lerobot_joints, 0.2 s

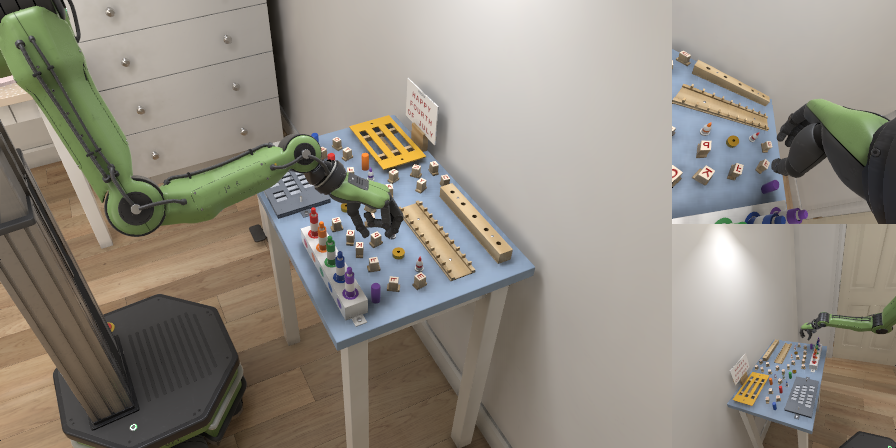R joints 5 32 92 -60 35, 520 -437 134, 8 -20 -98, 86 -48 17, 29, tips 15 25 125, 24 69 126, 6 69 125, -10 40 66. Torso joints 827. Base. Camera 112 -1147 927, 30 66 -69, 89 -45 -4
{"j1.pos": 4.6, "j2.pos": 31.9, "j3.pos": 91.7, "j4.pos": -60.1, "j5.pos": 35.3, "grip.pos": 30, "thumb_x.pos": 15.2, "thumb_y.pos": 25.1, "thumb_z.pos": 124.6, "index_x.pos": 24.0, "index_y.pos": 68.9, "index_z.pos": 125.6, "middle_x.pos": 6.4, "middle_y.pos": 68.6, "middle_z.pos": 125.3, "ring_x.pos": -9.8, "ring_y.pos": 40.5, "ring_z.pos": 65.7, "t1.pos": 826.8, "forward.pos": 0.0, "left.pos": 0.0, "turn_left.pos": 0.0}

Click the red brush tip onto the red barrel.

{"j1.pos": 4.7, "j2.pos": 32.0, "j3.pos": 92.5, "j4.pos": -60.9, "j5.pos": 35.3, "grip.pos": 31, "thumb_x.pos": 15.2, "thumb_y.pos": 25.1, "thumb_z.pos": 124.7, "index_x.pos": 23.9, "index_y.pos": 69.3, "index_z.pos": 125.9, "middle_x.pos": 6.4, "middle_y.pos": 68.8, "middle_z.pos": 125.4, "ring_x.pos": -9.8, "ring_y.pos": 40.4, "ring_z.pos": 65.7, "t1.pos": 799.3, "forward.pos": 0.0, "left.pos": 0.0, "turn_left.pos": 0.0}
